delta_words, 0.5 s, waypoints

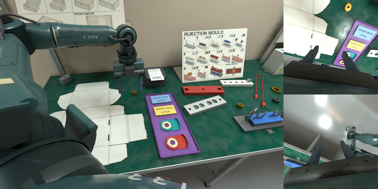R 484 344 -6, 0 100 -1, -64 -1 -77, 62. L -48 364 426, 2 99 -14, 98 1 22, 76. Base. Head 40 43. Camera 526, 0 68 73, 100 0 0

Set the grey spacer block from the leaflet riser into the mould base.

R right 0 L left 35 down 19 away 19 tipnear 6 ccw 40 tipright 4 B500500500 E499500
